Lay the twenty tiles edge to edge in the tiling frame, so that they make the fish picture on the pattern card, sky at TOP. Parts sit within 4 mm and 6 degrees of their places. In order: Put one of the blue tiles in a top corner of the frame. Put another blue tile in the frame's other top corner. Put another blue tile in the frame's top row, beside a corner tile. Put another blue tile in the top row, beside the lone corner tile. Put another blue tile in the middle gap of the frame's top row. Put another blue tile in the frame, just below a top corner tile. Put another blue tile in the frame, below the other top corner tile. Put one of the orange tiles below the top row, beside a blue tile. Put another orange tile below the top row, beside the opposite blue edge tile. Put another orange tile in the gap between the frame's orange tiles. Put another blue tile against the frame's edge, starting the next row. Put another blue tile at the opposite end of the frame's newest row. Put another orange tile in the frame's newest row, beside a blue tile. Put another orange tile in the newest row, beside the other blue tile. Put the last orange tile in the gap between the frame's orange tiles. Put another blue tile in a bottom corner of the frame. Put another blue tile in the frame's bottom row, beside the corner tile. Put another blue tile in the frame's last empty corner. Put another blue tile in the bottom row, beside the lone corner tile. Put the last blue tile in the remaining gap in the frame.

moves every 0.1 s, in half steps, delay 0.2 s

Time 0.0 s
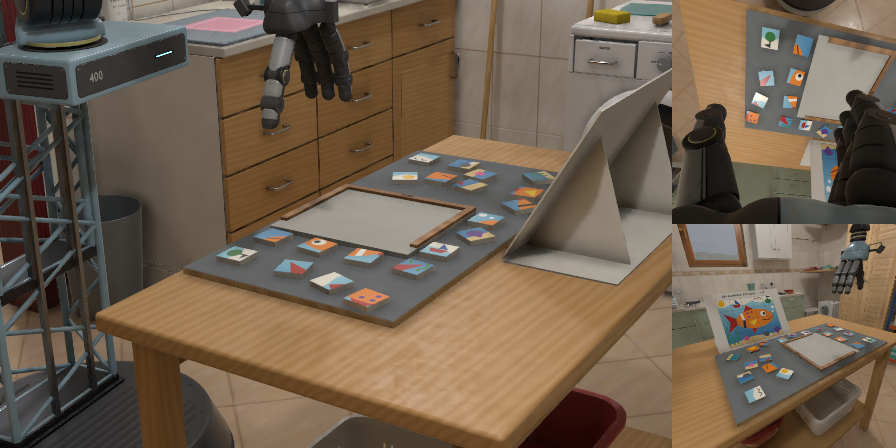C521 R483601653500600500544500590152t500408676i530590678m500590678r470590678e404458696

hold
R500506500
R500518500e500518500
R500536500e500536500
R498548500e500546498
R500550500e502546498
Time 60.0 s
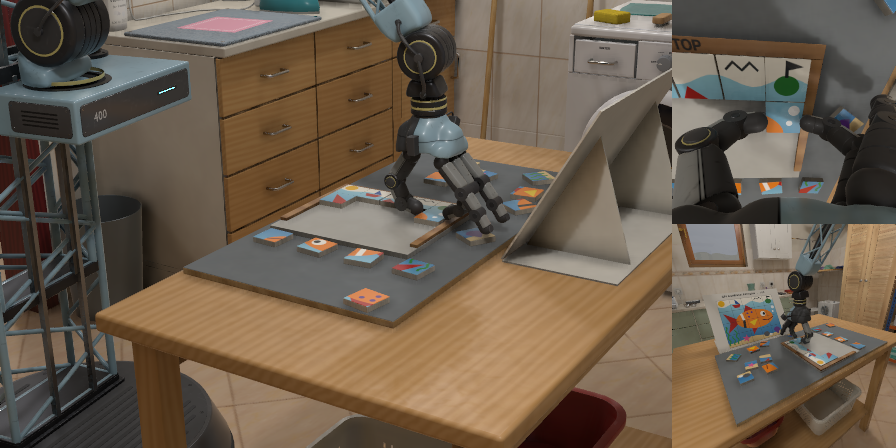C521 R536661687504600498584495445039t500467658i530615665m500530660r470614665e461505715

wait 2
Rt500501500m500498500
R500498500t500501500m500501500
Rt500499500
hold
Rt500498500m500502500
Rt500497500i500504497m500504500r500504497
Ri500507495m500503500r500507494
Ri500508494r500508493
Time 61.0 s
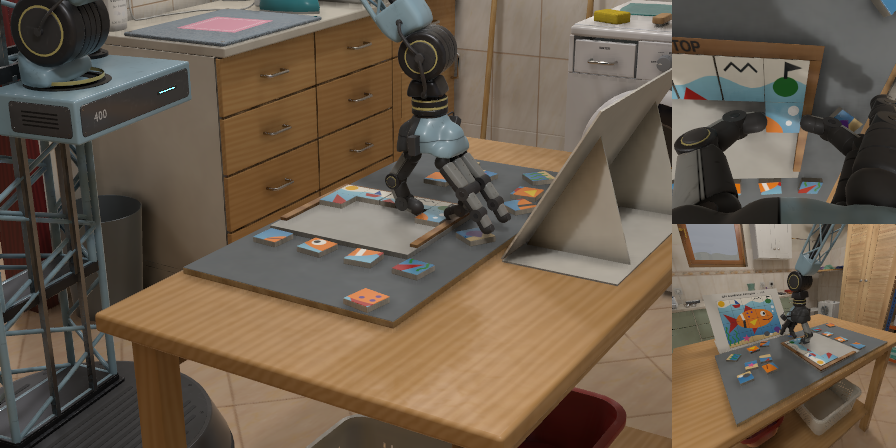C521 R536660687504600498584495446043t500466658i530615665m500532660r470615665e461505715

Ri500506495r500506495
Rr500504496
R500498500i500502498r500503498
R500494500
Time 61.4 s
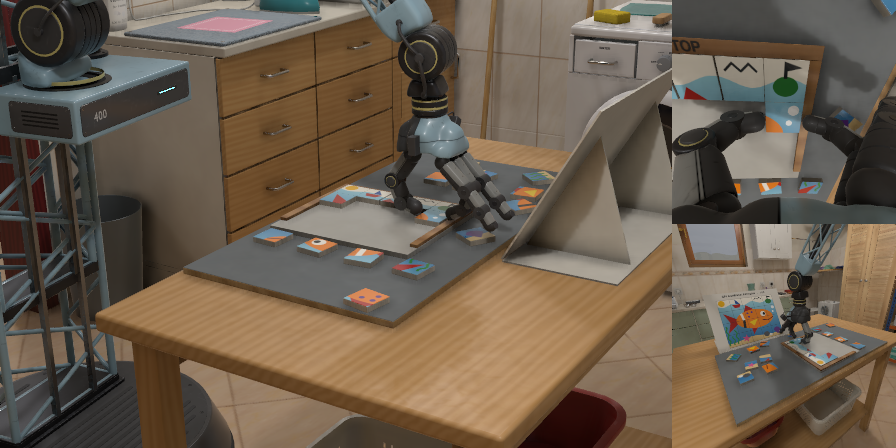C521 R536660687504600498584495446046t500464658i530623658m500534660r470623658e461505715

R500486500i500501499
R500478500i500503497
R495476495
R488478485500498500500
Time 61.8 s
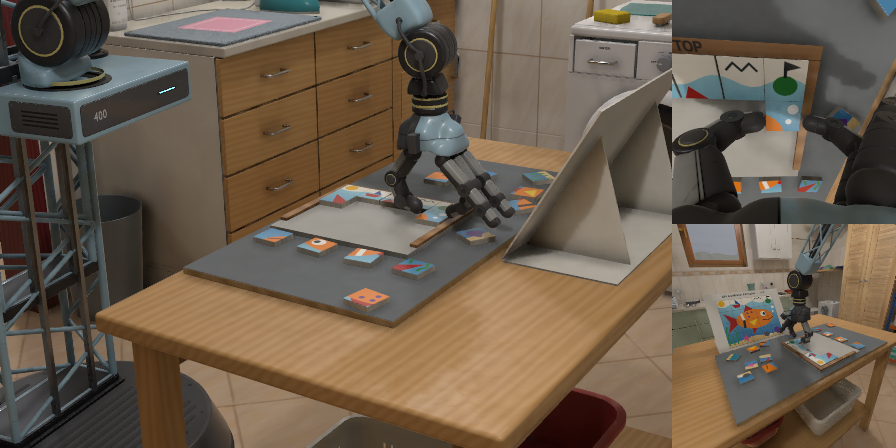C521 R536658687504600498584495445046t500464658i530622659m500534660r470625657e460504716

R476484469
R461492451500496500500
R446498433
R437500420502496502500
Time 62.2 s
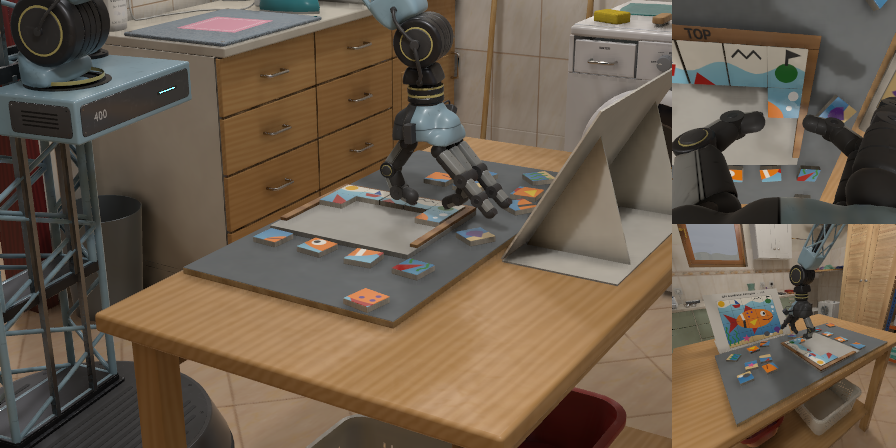C521 R532654683504600497584495447046t500464658i530623659m500534660r470625657e456500712

R432500412502494502500
R429500411500494502500
R432504416500496502500
R440514427500496500500
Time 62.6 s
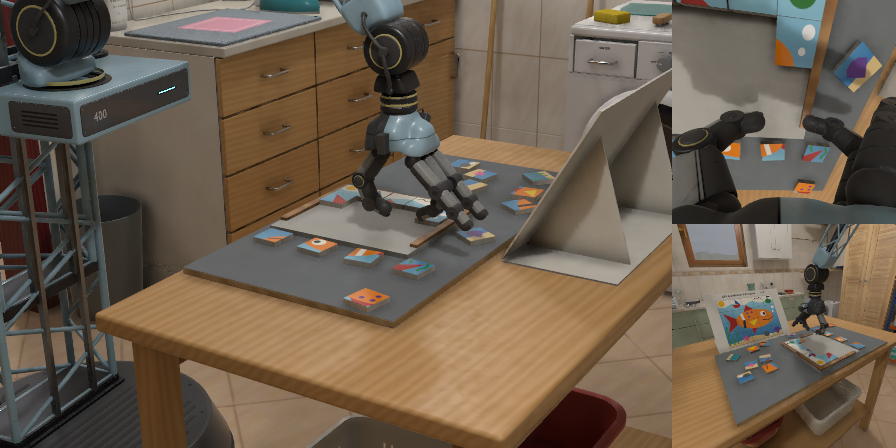C521 R517654663504600498587496451046t500464658i530622659m500534660r470625657e448498701

R454524442500496500500
R469526462
R483522480
R493514493
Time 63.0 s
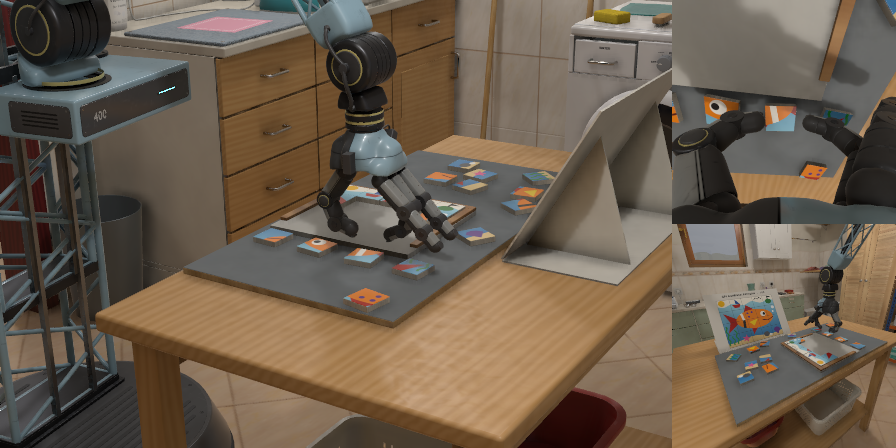C521 R507658651504600499588496453046t500464658i530622659m500534660r470625657e444500692

R500506498
hold
R500500500
hold
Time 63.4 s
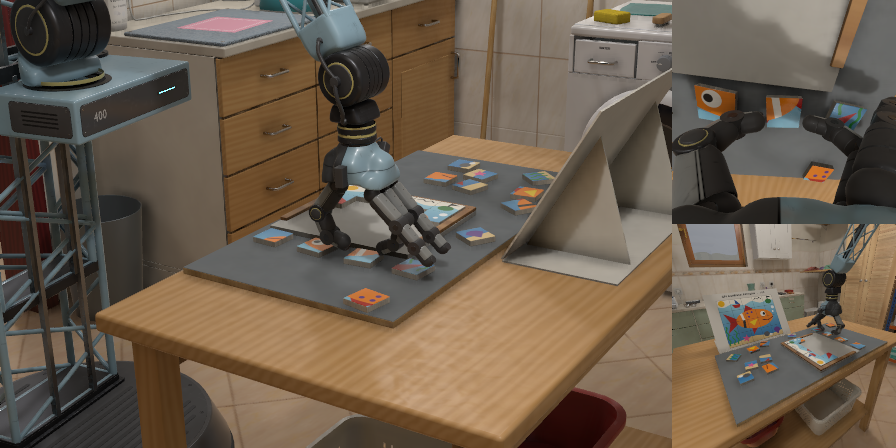C521 R506660649504600498588496453046t500464658i530622659m500534660r470625657e444501691

hold
hold
R500510500
R500518498
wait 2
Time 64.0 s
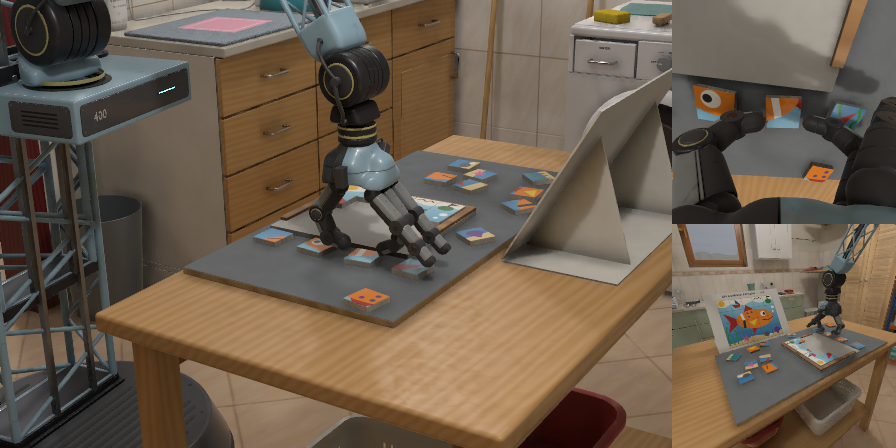C521 R506663649503600498588496453046t500464658i530622659m500534660r470625657e445502690

hold
hold
R500502500i500502498m500498500
Rt500504500m500495500
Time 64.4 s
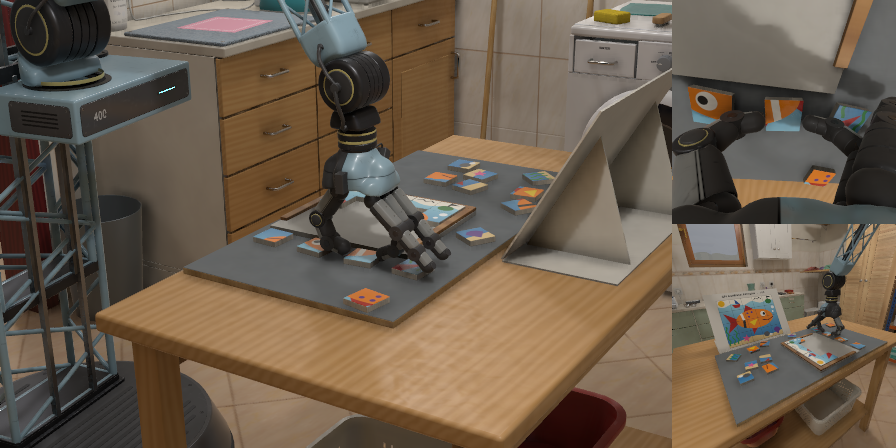C521 R506663649503600498588496453046t500464658i530622659m500534660r470625657e445502690

Rm500495500
Rm500495500
Rm500499499
Rt500502499i500501499m500498499r500498502
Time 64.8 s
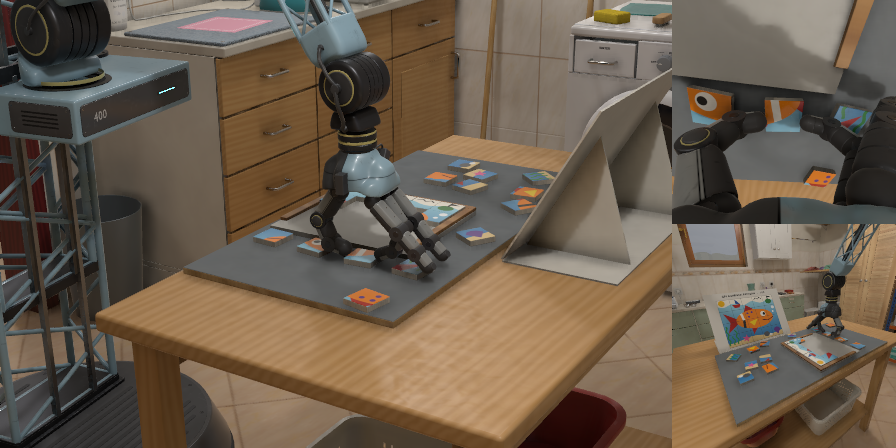C521 R506663649503600498588496453039t500467658i530621660m500530660r470625657e445502690

R500500500i500499500r500496503
R500494500t500503499i500499501m500497499r500495504
R500488500i500499500r500496503
R500478500i500501499r500494505
R498474502500498500500t500502499r500494505
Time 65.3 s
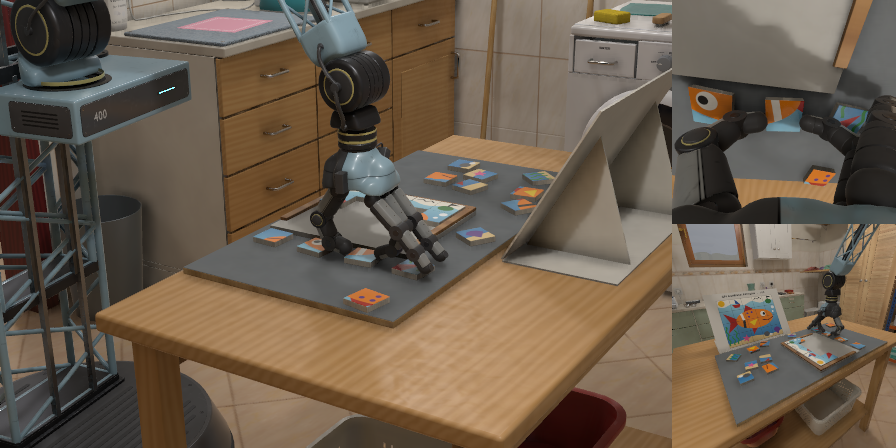C521 R506661649504600498588496453039t500467658i530618663m500530660r470620661e445502690

R499468508500490500500i500496503
R500466514500476500500
R500476530500454500500
R500490546500432500500
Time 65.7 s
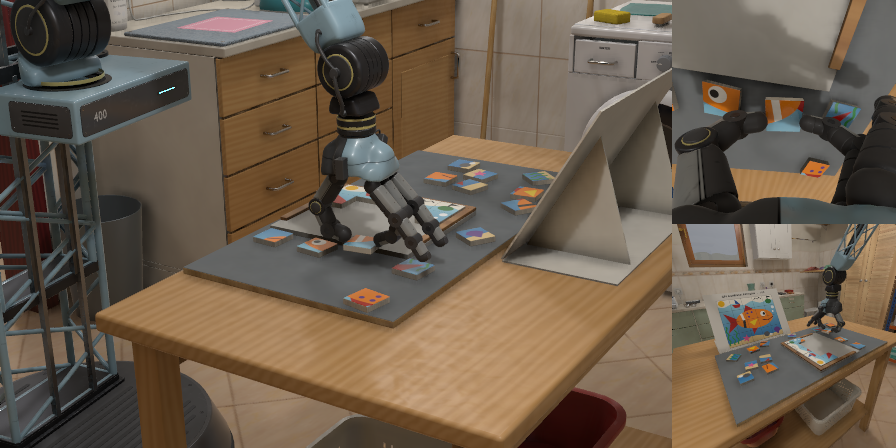C521 R506655650504600498592496460039t500467658i530616664m500530660r470614666e441497692

R500498557500416500500
R500500563502404498500
R499500565502400498500
R501500566502400498500
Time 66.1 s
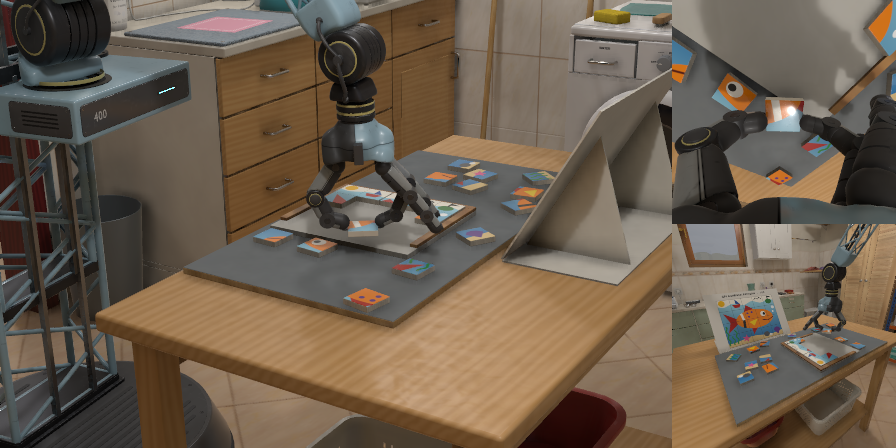C521 R506654664505600501595495529039t500467658i530614665m500530660r470614666e436495689

R501500568504400499500
R499500567504400499500
R499500565504400499500
R501500566504400499500
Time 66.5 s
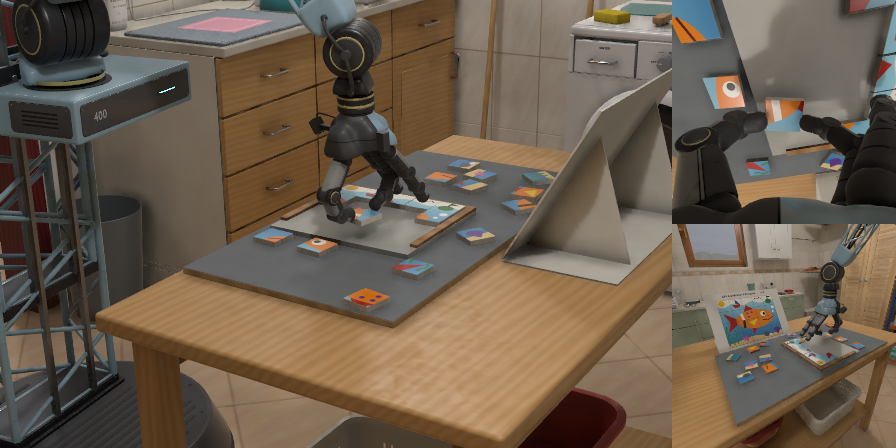C521 R505654678503600505549494587039t500467658i530614665m500530660r470614666e431495684

R501500566504400499500
R501500566504400499500
R501500566502400500500
R503500566502402502500
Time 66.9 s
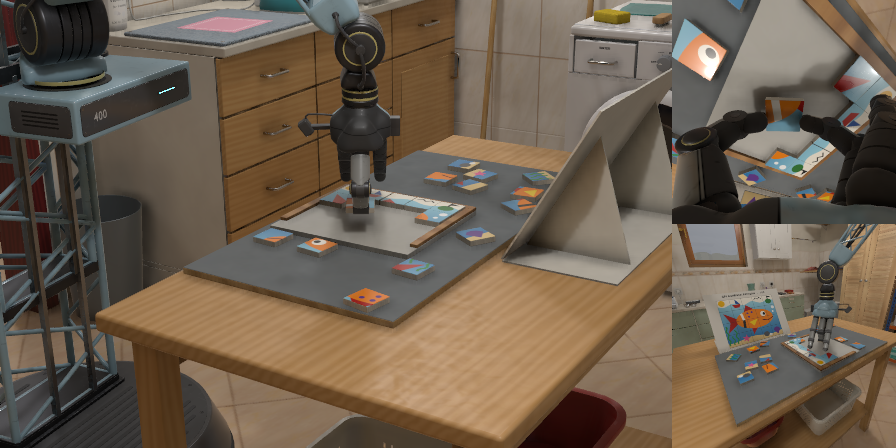C521 R506654693498600507475493597039t500467658i530614665m500530660r470614666e430498679

R500500561502410502500
R499502551502424502500
R499506536502446500500
R501512524502468500500
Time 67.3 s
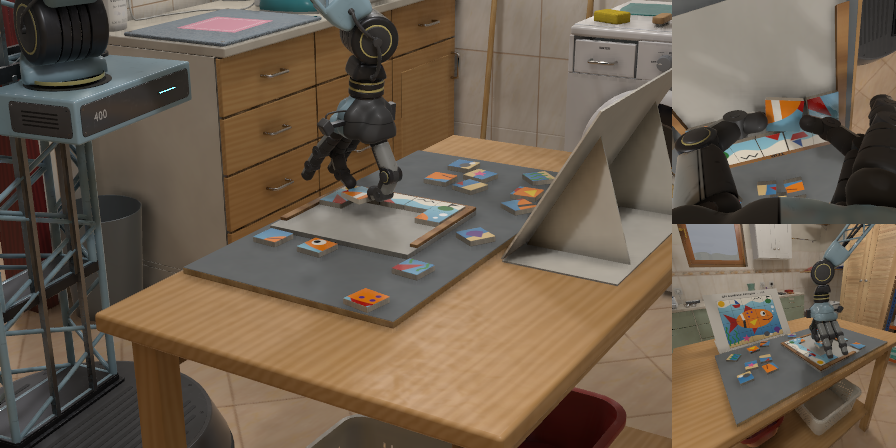C521 R506654705493600505423492563039t500467658i530614665m500530660r470614666e433502676

R499512510502486502500
R500508502
hold
hold
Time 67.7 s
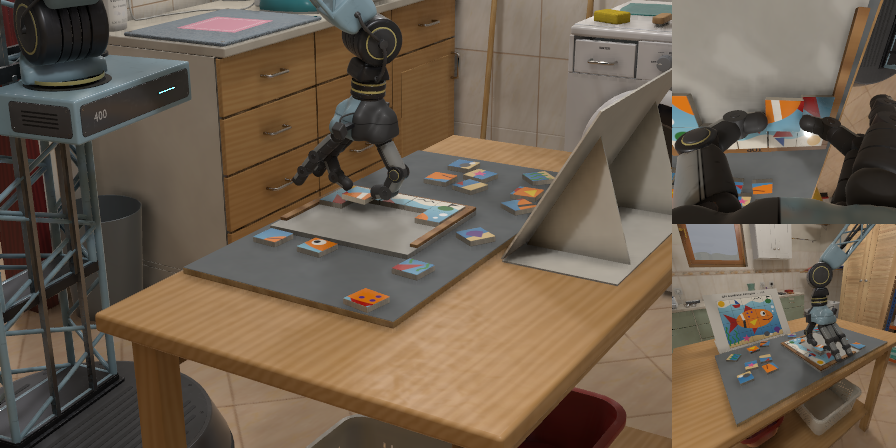C521 R506656707492600505417491555039t500467658i530614665m500530660r470614666e435505675

R500500500500500498500
hold
hold
R500508500500498502500
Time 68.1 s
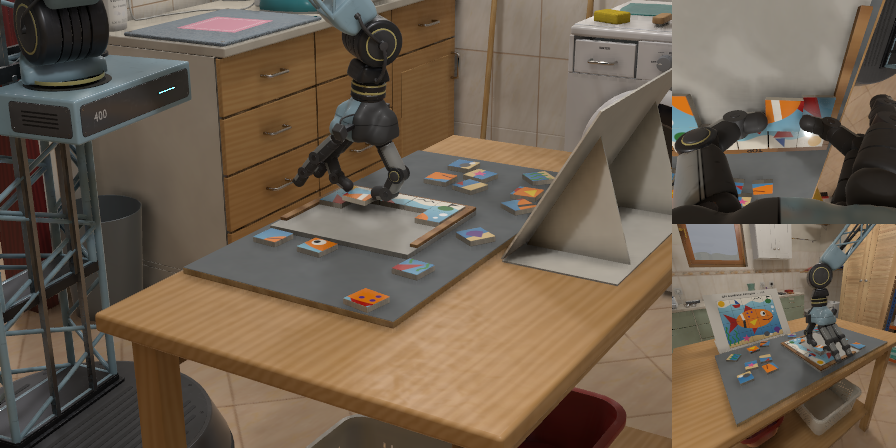C521 R506657707493600505417491555039t500467658i530614665m500530660r470614666e435505675

R502516498
R502516500500498500500
R500510502
R499506504
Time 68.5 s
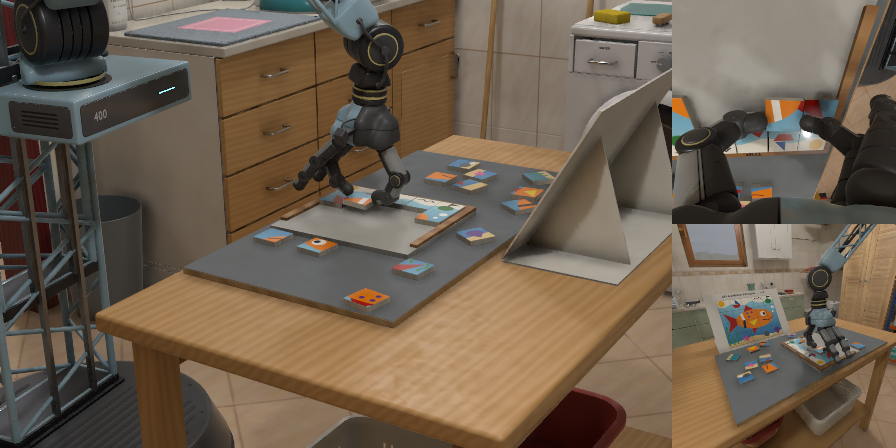C521 R506659707492600505416491554039t500467658i530614665m500530660r470614666e437507674

R499504506
hold
hold
hold
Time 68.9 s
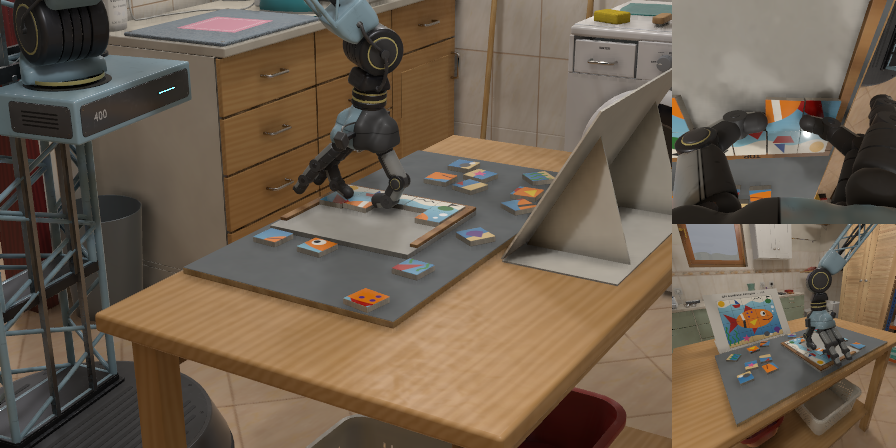C521 R506660708492600505416491553039t500467658i530614665m500530660r470614666e438507675

Rm500498499
R500498500t500501500m500499500
R500494500t500499500m500501500
R500490500
R498482500t500498500i500501499m500502500r500501499
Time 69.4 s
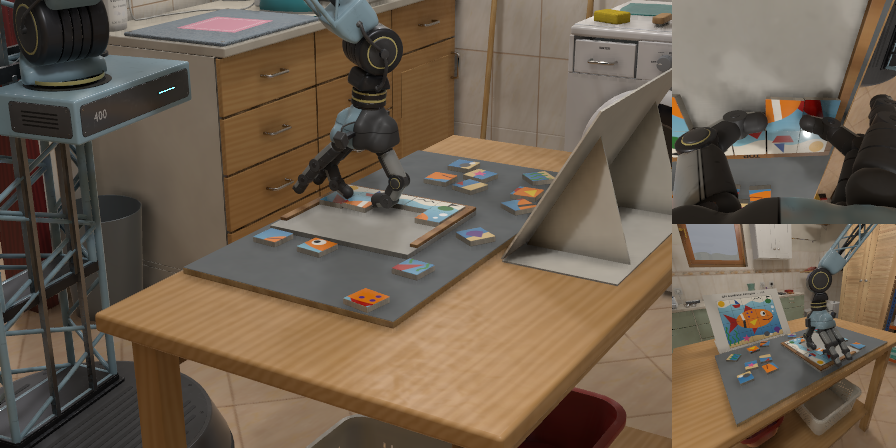C521 R506659708492600505416491553040t500467658i530614665m500530660r470614666e437507675

R498476498t500496500i500506496m500504500r500506495
R494478489t500497500i500508494r500508493
R491484475500502500500i500508494r500508493
R481492452500504500500i500505496r500506495
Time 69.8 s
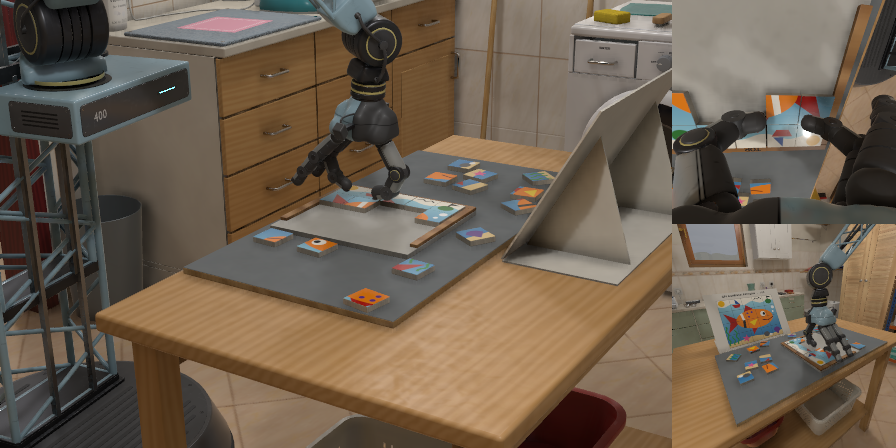C521 R505655706492600505416491554046t500464658i530621660m500534660r470620661e435504675

R472496429500506500500
R464498410500506500500e448498461
R458500399500508498500i500501499e440498458
R457500393500508498500e440498462
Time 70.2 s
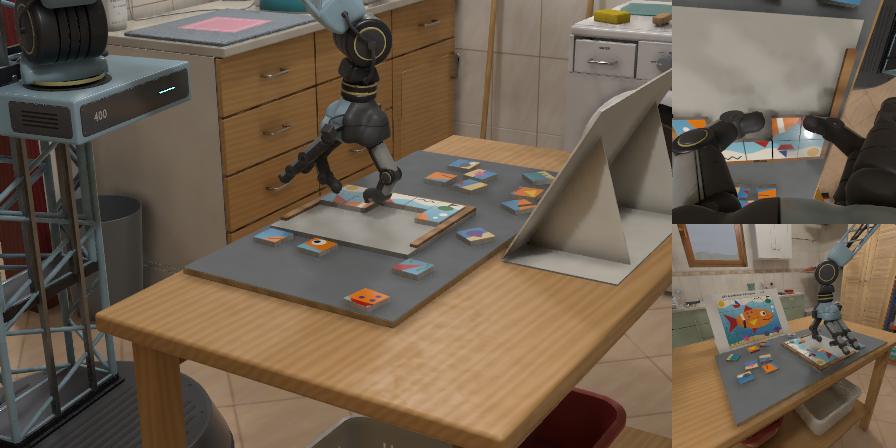C521 R499654690493600505418491557047t500464658i530624658m500534660r470624657e426503670

R457500395498508498500e445500467
R461510404498508498500
R467520420498506500500
R476526443498504500500
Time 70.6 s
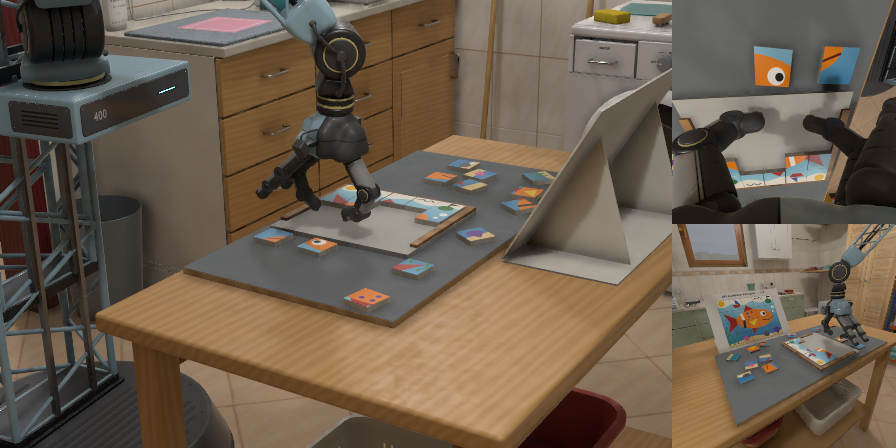C521 R490656668495600505422493562047t500464658i530624657m500534660r470624657e414504661

R486526468
R492518485500502500500
R499510494
hold
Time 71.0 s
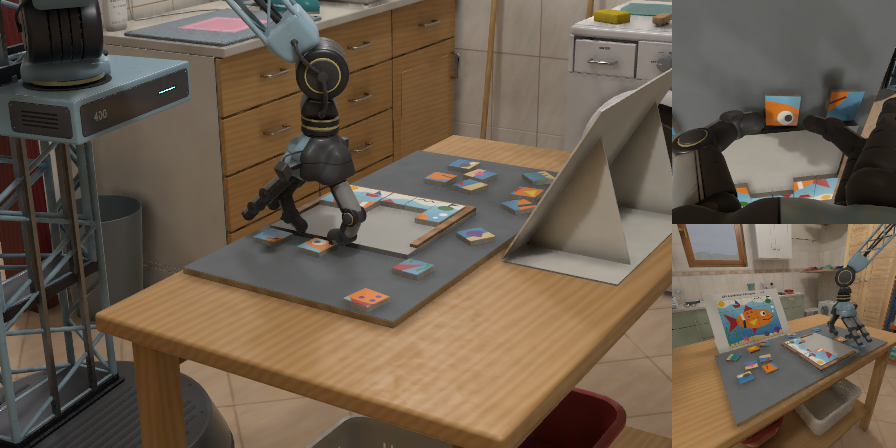C521 R487660662495600505423493563047t500464658i530624657m500534660r470624657e412507657

R500500502498500500500
hold
hold
hold
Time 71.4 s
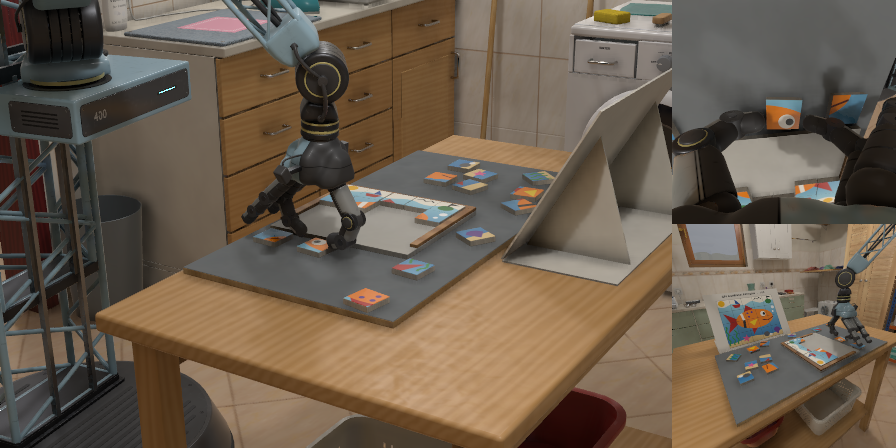C521 R487661662494600504423493563047t500464658i530624657m500534660r470624657e412507658

R500510500
R498516502
R498514502
hold
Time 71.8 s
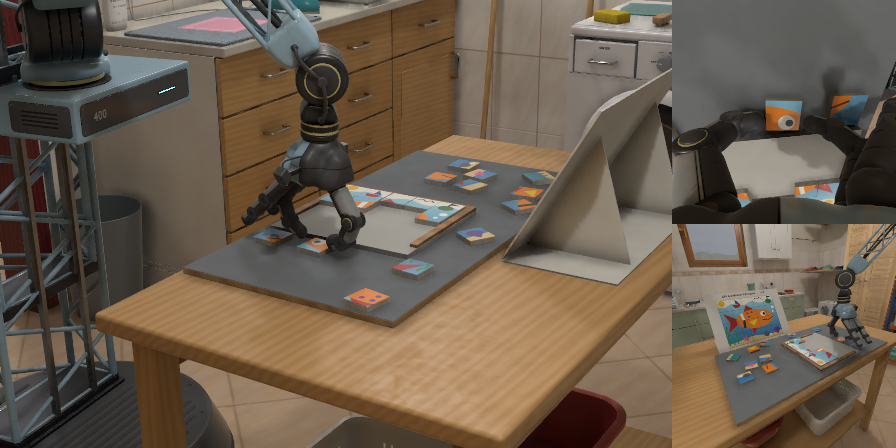C521 R487663662495600504423493563047t500464658i530624657m500534660r470624657e413508657

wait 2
Rt500502500m500497500
Rt500504500m500496500
Rm500496500
Rt500498501m500498500
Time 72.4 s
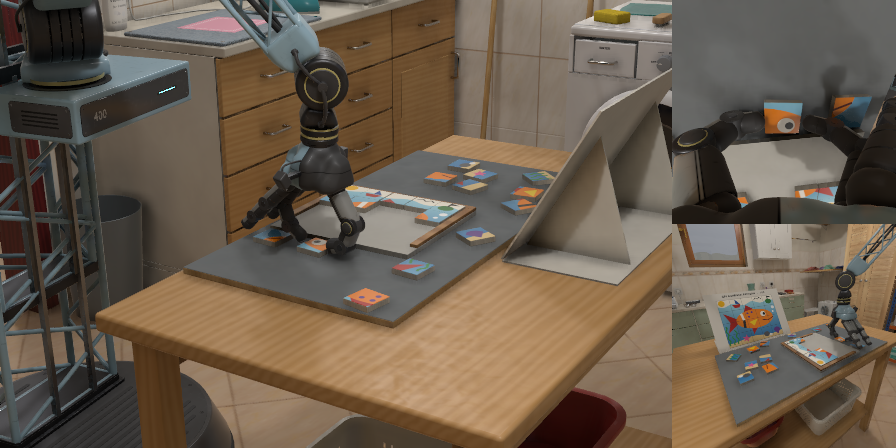C521 R487663662495600504423493563043t500466658i530624657m500532660r470624657e413508657

Rt500498500i500498502m500498499r500497502
Rt500501499i500496504m500496499r500494505
Ri500495504r500493506
hold
Ri500497502m500497499r500495504
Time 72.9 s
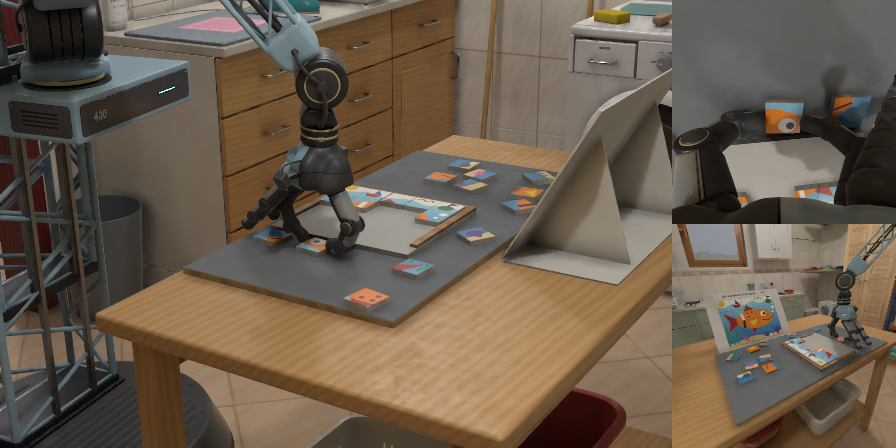C521 R487663662495600504423493563040t500466658i530621660m500529660r470620661e413508657

Ri500495504r500496503
R500496500i500495504
R500492500
R500484500
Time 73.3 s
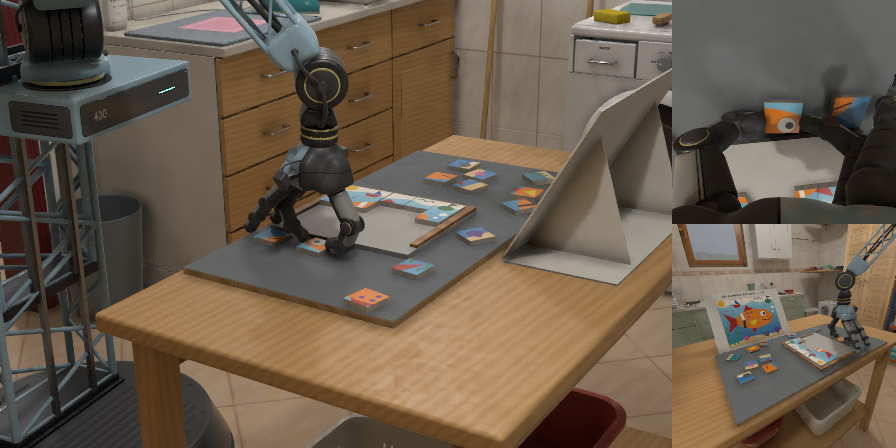C521 R487663662495600504423493563040t500466658i530616664m500529660r470615665e413508657

R500476500
R502470502500504500500
R509466505500514500500
R516472512500534500500
